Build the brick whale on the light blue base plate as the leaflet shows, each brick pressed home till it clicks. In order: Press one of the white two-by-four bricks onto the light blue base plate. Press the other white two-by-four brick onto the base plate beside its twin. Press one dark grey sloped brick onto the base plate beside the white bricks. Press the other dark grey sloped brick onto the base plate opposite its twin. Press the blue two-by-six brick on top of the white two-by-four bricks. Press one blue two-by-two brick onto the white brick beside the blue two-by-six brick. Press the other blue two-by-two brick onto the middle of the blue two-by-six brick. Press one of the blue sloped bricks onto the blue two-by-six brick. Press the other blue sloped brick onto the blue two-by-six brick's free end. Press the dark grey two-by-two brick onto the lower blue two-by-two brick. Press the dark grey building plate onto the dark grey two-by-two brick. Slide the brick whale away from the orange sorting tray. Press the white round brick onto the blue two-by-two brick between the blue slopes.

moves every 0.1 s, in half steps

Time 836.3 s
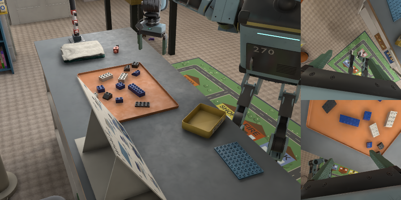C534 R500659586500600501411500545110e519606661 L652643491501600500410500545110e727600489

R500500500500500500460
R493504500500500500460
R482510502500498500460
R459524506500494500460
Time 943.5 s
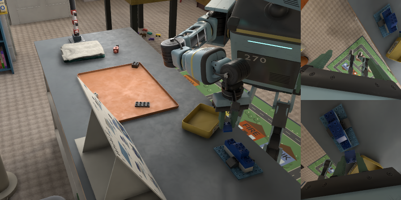C534 R567677467500600501402501482030e525634530 L635643469501600500411501545110e711600466

R558502404497470501500e602478439
R551502418497478501500e598482453
R534502443497486501500
R519502465498492499500
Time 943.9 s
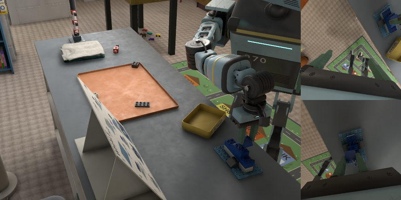C534 R579677450500600501406500465030e545630519 L635643469501600500411500545110e711600466

R505500482
hold
hold
hold
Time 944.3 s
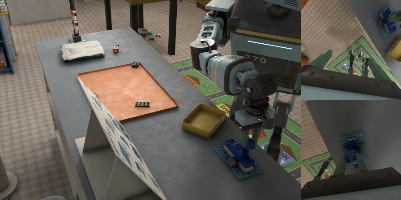C534 R579677448500600500407500464030e548629518 L635643469501600500411500545110e711600466

B503502500
B512507500
B521512500
B523513500
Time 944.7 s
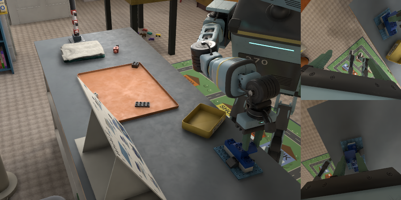C534 R580677441500600500407500464030e548629513 L636643462501600500411500545110e711600461

R501504496 B514508500
hold
hold
hold
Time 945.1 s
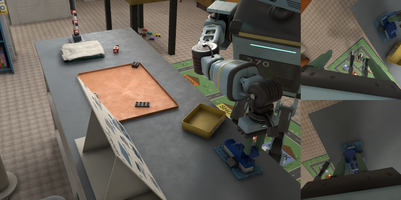C534 R580677439500600500407500464030e549629508 L636643461501600500411500545110e711600457

hold
hold
hold
hold
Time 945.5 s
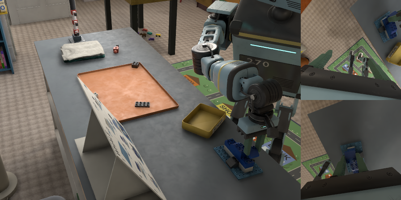C534 R580677439500600500407500464030e549629509 L636643460501600500411500545110e711600457

hold
hold
R499506502
R498512503
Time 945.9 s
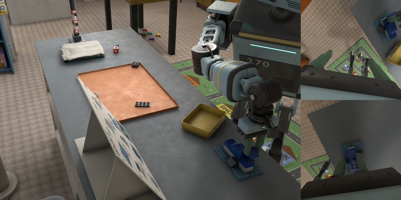C534 R580678439500600500407500464030e548630509 L636643460501600500411500545110e711600457

R499522502
R500526500
R500524500
R500518500
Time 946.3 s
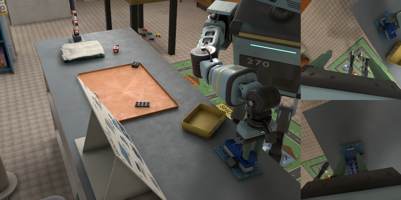C534 R580683439500600500407501464030e548633509 L636643460501600500411500545110e711600457

hold
hold
R500500500
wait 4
R494502508
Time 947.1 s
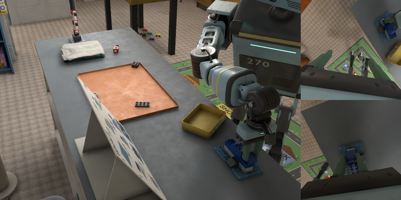C534 R580684439500600500407500464030e548633509 L636643460501600500411500545110e711600457

R492504516
R493504514
R495504507
R499506502
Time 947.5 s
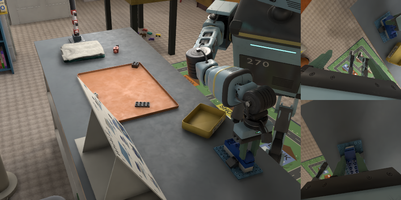C534 R578685441500600500407501464030e544634510 L636643460501600500411500545110e711600457

R500508500
R500514500
R500524500
R500528500
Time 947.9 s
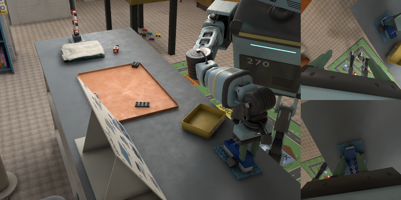C534 R578686441500600500407500464030e544635511 L636643460501600500411500545110e711600457

R500530500
R500532500
R500530500
R500518500
R500508500
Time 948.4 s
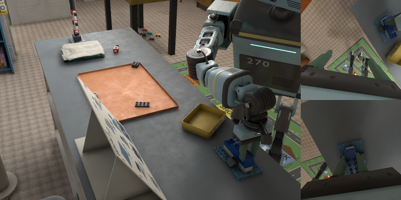C534 R578686441500600500407500464030e544635510 L636643460501600500411500545110e711600457

R500506500
hold
hold
hold
R500504500500500500513
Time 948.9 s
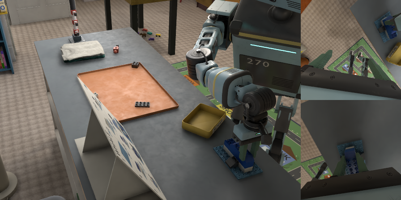C534 R578686441500600500407500464030e544635511 L636643460501600500411500545110e711600457

hold
hold
hold
hold
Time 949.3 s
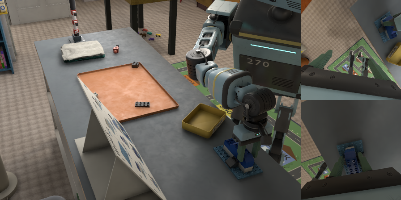C534 R578687441500600500407500464043e544636511 L636643460501600500411500545110e711600457

R500488500
R498472503
R489452519500502500500e473472508
R476440539500506500500
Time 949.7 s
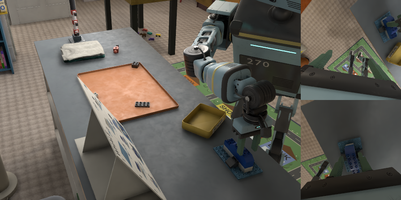C534 R577679444500600500406500465043e542633511 L636643460501600500411500545110e711600457

R450450565500508500500
R431470586500508500500
R421490598502510501500
R421500601503512499500e400512582
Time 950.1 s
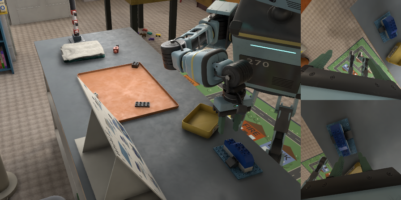C534 R562674462500600500404500472043e522632523 L636643460501600500411500545110e711600457

R421504601503512499500e408508589
R420504600501512498500e416508595
R420504600501514498500e424508601
R420502600502514501500
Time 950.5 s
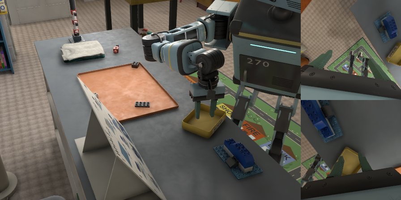C534 R546674483500600499402500481043e503634543 L636643460501600500411500545110e711600457

R421502601502514501500
R423504602503512499500
R426504605503512499500
R428502606500512500500
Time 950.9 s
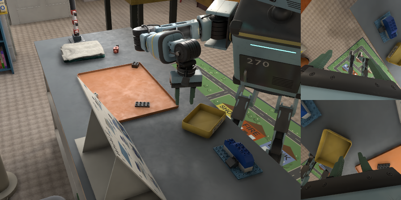C534 R529675506500600500400500490043e492634568 L636643460501600500411500545110e711600457

R431500608500510500500e479484638
R434500607502508501500
R437500610502508501500
R439502611501508498500
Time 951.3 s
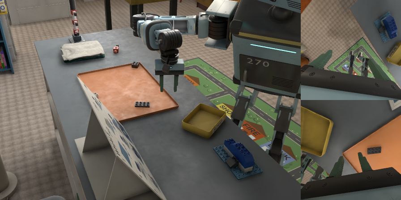C534 R515675529500600500400500497043e490631598 L636643460501600500411500545110e711600457

R441500612501508498500
R444500614502508501500
R447500616502510501500
R450500616500510500500e568474624
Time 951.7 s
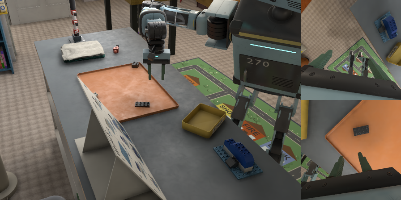C534 R504675554501600500400501503043e499625627 L636643460501600500411500545110e711600457

R453498615500512500500
R453498618500512500500
R457498620502514501500
R459498620502514501500e588486577
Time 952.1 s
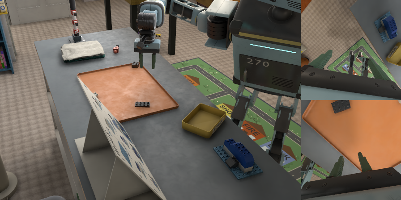C534 R494674579500600500401500513043e517620650 L636643460501600500411500545110e711600457

R460498618502512501500e582492561
R458500619500512500500e579494551
R458500619500512500500e573494542
R458500619502512501500e562498533
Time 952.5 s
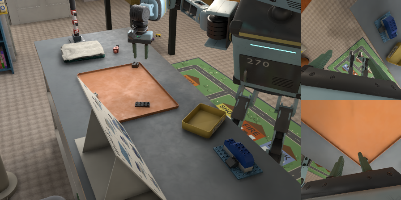C534 R485674605500600500402501521043e534618662 L636643460501600500411500545110e711600457

R458510614502510501500e549504524
R462526605500510500500
R471546575500508500500
R482556541502506501500
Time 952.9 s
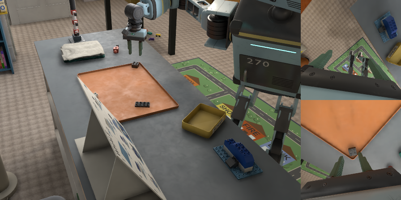C534 R478681624501600499404501528043e543620666 L636643460501600500411500545110e711600457

R492550516
R498534503
R498516499
hold
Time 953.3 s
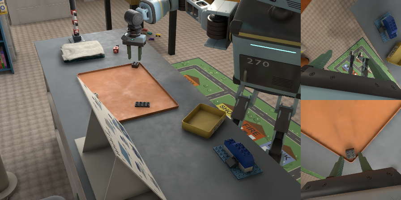C534 R478687625500600500404500528043e542621666 L636643460501600500411500545110e711600457

hold
R501500498
hold
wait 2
R500508500
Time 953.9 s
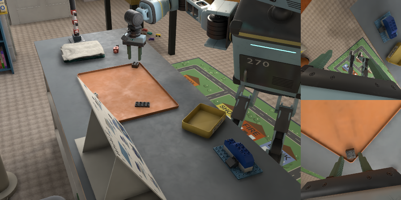C534 R478687625500600500404500528043e542621666 L636643460501600500411500545110e711600457

R501516498e500508500
R502526497500502500500e496516499
R502532497
R501528498
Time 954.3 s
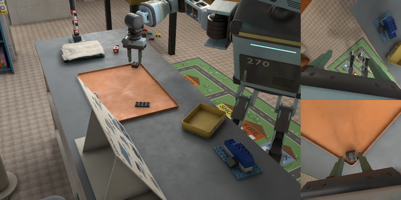C534 R478692624500600500404500529043e542623666 L636643460500600500411500545110e711600457

R500522500
R500512500
R500506500
hold
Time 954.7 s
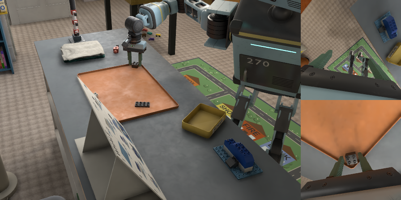C534 R478695624500600500404500529043e541623666 L636643460501600500411500545110e711600457

hold
R500500500500500500460
R500500500500500500460
R500500500500500500463
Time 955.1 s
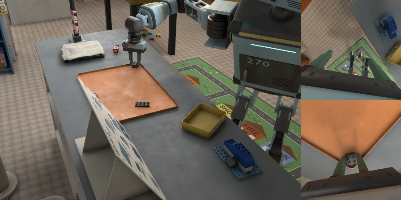C534 R478695624500600500404500529030e541624666 L636643460501600500411500545110e711600457

hold
hold
hold
R500488500
R500472500
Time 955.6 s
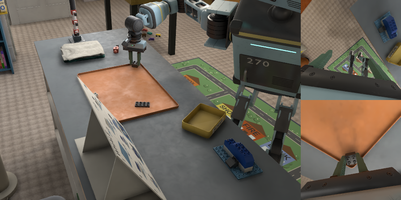C534 R478694624500600500404500529030e541623666 L636643460501600500411500545110e711600457

R505448493500498500500
R511426483500496500500e509482501
R519420462500494500500e499486497
R524426439501490498500e486488493
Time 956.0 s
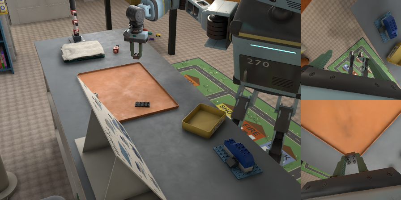C534 R481679619500600500403500526030e543620666 L636643460501600500411500545110e711600457

R531450412501488498500e467490485
R537478392498488499500e453496477
R538494383498488499500e438500467
R540500382500486500500e429504462
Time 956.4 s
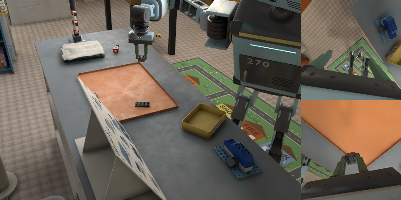C534 R488674596500600501401500517030e533618661 L636643460501600500411500545110e711600457

R540504382500486500500e420508448
R540504382498486499500e416510438
R541502383498486499500e414514427
R543502384498486499500e415516418
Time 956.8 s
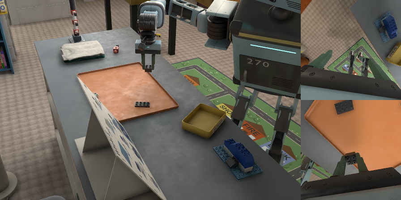C534 R497674570500600500400500506030e515621648 L636643460501600500411500545110e711600457

R544500385500488500500e416520404
R548500387500490500500e421526393
R553500386498490499500
R557502389498490499500
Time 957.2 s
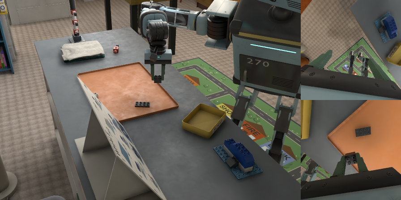C534 R508674546500600500400500498030e498626625 L636643460501600500411501545110e711600457

R559502392500492500500
R560500394500492500500
R565498394500490500500
R571498396498488499500
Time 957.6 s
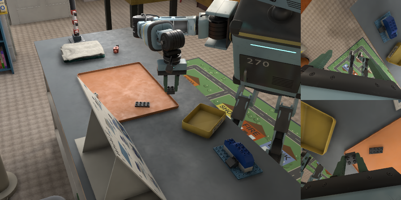C534 R521674523500600501400500492030e490632596 L636643460501600500411501545110e711600457

R574498398498486499500e503512361
R575500401500486500500e514506366
R578498403499486502500
R580498404498484499500
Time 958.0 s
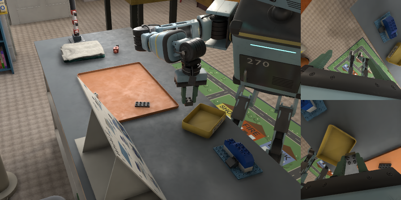C534 R538674502500600501402500481030e493634567 L636643460501600500411500545110e711600457

R581498405498484499500
R580498407498486499500
R582498408498486499500e559492395
R580500407498488499500
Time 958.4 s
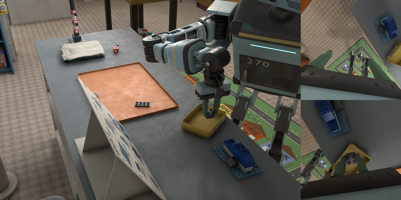C534 R555674482501600501404501471030e504634542 L636643460501600500411501545110e711600457

R576504409499490502500
R571512418499490502500
R549524439498492499500
R526536462498494499500
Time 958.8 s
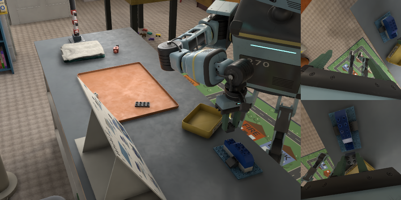C534 R568678467500600501406500465030e519634526 L636643460501600500411500545110e711600457

R508536484
R502528497
R498516499
R497506501
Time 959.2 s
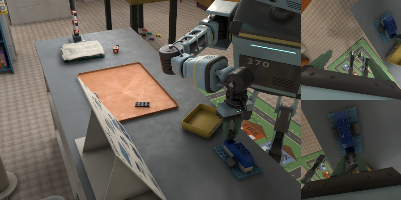C534 R569683466500600500407500464030e520638525 L636643460501600500411500545110e711600457

hold
hold
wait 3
R500502500
R500506500
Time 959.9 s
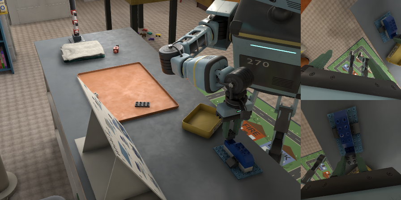C534 R569683466500600500407500464030e520638525 L636643460501600500411500545110e711600457

R500506500
R500506500
R500506500
R500508500
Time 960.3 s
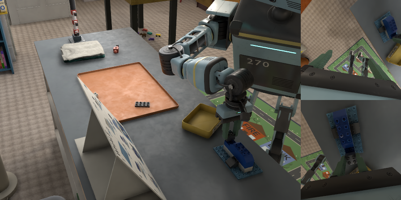C534 R569684466500600500407500464030e520638525 L636643460501600500411500545110e711600457

R500514500
R500520500
R500528500
R500536500
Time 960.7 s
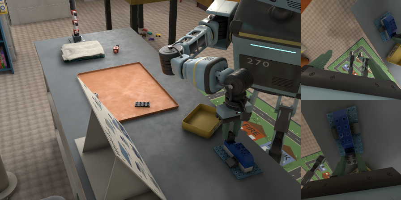C534 R569685466500600499407500464030e520639525 L636643460500600500411500545110e711600457

hold
hold
R500524500
R500514500e500498500
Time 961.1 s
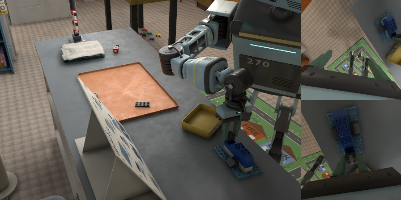C534 R569685466500600499407500464030e520639525 L636643460501600500411500545110e711600457

R500510500
hold
hold
R502502501
R502496501
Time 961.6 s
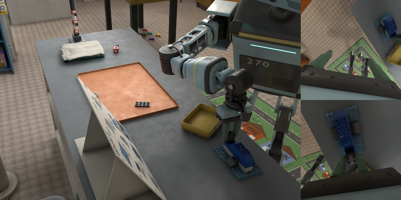C534 R569685466500600500407500464030e520638525 L636643460501600500411500545110e711600457

R501494498
hold
R500500500
R500504500
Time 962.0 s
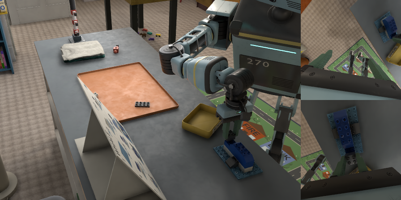C534 R569684466500600500407500464030e520638525 L636643460501600500411500545110e711600457

R500506500
R500508500
R500512500
R500518500
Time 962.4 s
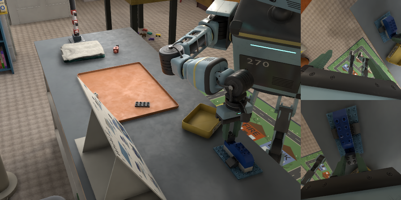C534 R569685466500600500407500464030e520638525 L636643460501600500411500545110e711600457

R500526500
R500528500
hold
hold
R500516500
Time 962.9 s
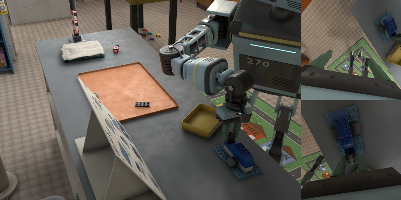C534 R569686466500600500407500464030e520639525 L636643460501600500411500545110e711600457

R500504500
R500502500
hold
hold
R500502500500500500513
